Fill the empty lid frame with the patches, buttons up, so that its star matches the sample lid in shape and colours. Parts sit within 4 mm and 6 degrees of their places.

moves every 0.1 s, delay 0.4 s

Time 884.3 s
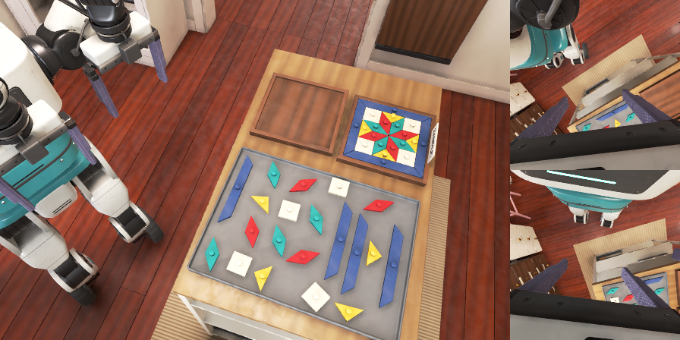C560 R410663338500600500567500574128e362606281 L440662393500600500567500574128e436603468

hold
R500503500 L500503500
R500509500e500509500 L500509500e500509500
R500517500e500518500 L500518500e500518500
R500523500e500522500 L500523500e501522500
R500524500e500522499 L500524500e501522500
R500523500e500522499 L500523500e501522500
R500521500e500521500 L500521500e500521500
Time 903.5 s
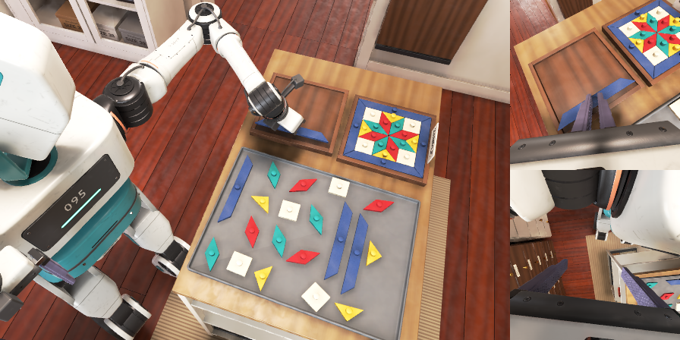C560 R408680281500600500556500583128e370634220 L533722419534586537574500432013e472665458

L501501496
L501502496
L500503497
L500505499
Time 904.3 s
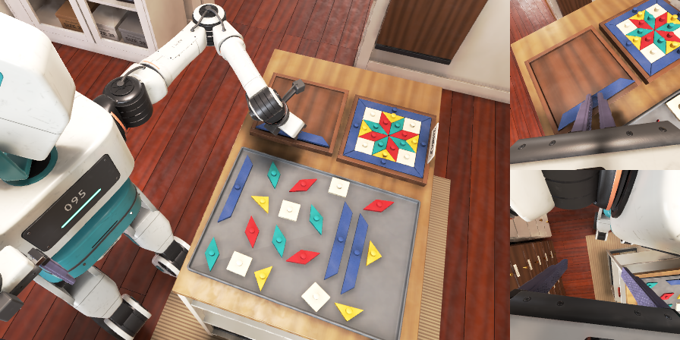C560 R408680281500600500556500583128e370634220 L534724416534586537574500432013e475665457

hold
hold
L500501499500500500510
L500501499500500500508
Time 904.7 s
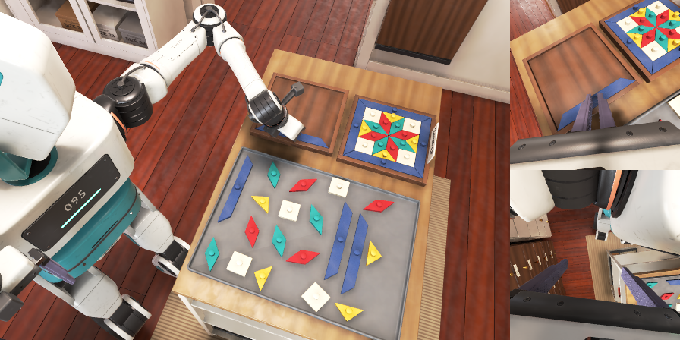C560 R408680281500600500556500583128e370634220 L533725416534586537574500433013e475665457

hold
hold
L500498501
L500491501
L501483499500500500514
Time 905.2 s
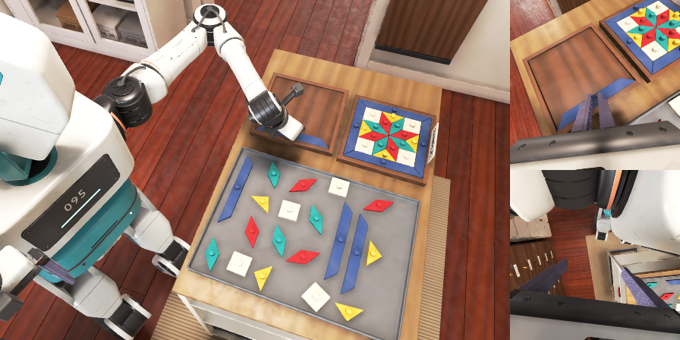C560 R408680281500600500556500583128e370634220 L533726415534586537574500433019e475665456

L505479487499503501500
L511479474498507502500
L516485462498510503500
Re500500499 L519490455498511503500e530491474
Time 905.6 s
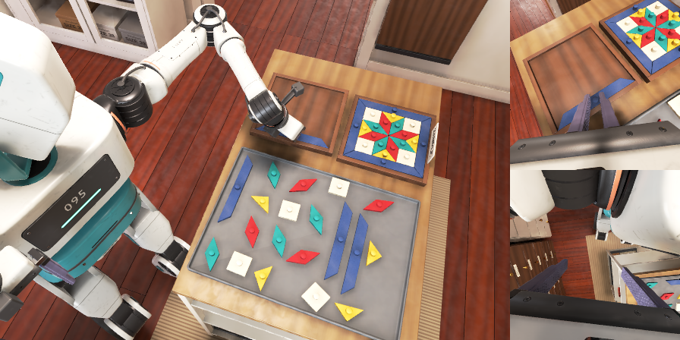C560 R408680281500600500556500583128e370634220 L534724415534586537574500433021e475665457

L520494452498512503500
L520495451497512503500
L519498451497512504500
L520498451497512503500
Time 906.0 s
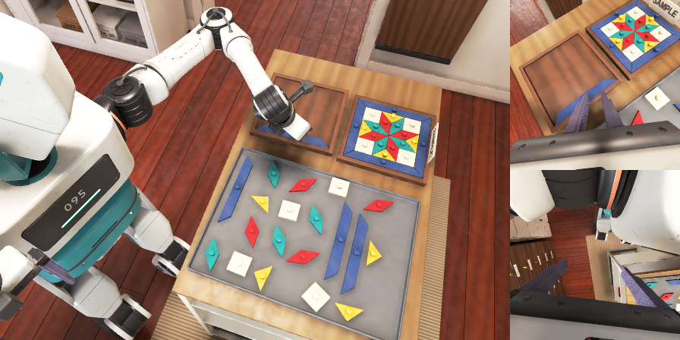C560 R408680281500600500556500583128e370634220 L538716405535588532567500426036e483664451

L521499451497512503500
L520500451497512504500
L520502452498512504500e517495464
L520502451498512503500e515494462
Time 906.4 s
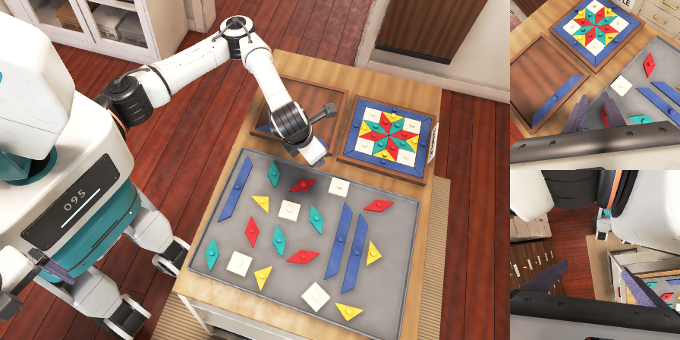C560 R408680281500600500556500583128e370634220 L547714383535591522553501415035e495660437

L521502451498512503500
L520505452498512503500
L520507453498511503500
L519509455499510503500
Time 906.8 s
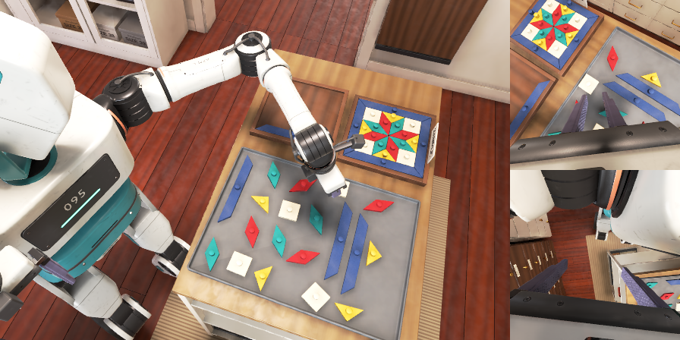C560 R408680281500600500556500583128e370634220 L556714361532594513536501407035e505658421

L516511461499508501500
L513512471499505500500
L508513484
L504512494
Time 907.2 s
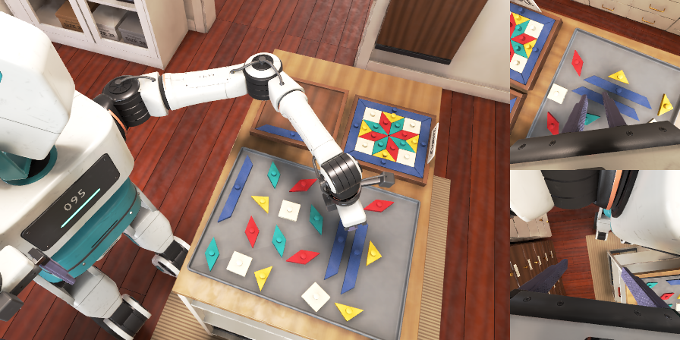C560 R408680281500600500556500583128e370634220 L565716340527596506519500402035e510657401

L502508499
L501502501500500500500
hold
hold
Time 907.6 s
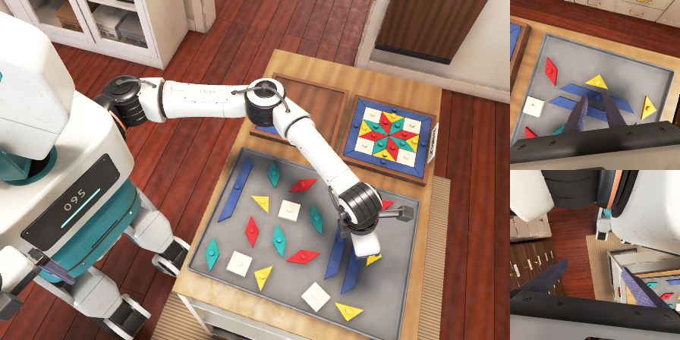C560 R408680281500600500556500583128e370634220 L570721326525597503511500401035e510659386

L500506499
L500513499
L500514499
L500511500
